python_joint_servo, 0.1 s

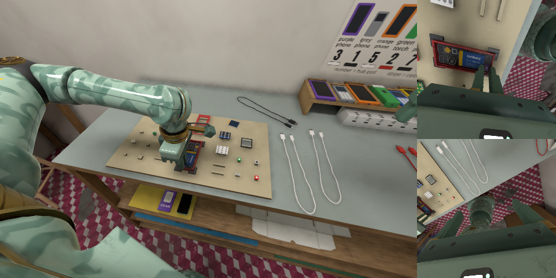R joints 143 38 -105 97 -98 121 -165, 471 -190 297, 0 0 -100, 0 -100 0, 110. L joints 103 62 -100 134 115 -100 29, 379 239 36, 0 0 -100, -96 -27 0, 12. Torso joints 255. Base. Head 28 47. Camera 172 38 439, 60 32 -73, 47 -88 0
right.servo_j([2.491, 0.664, -1.840, 1.685, -1.716, 2.108, -2.881])
right.gripper.move(0.110)
left.servo_j([1.792, 1.078, -1.748, 2.334, 2.007, -1.741, 0.498])
left.gripper.move(0.012)
torso.move(0.255)
base.move(0.000, 0.000, 0.000)
head.move(0.489, 0.819)

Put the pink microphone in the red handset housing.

left.servo_j([1.797, 1.079, -1.747, 2.334, 2.014, -1.745, 0.499])
head.move(0.488, 0.818)
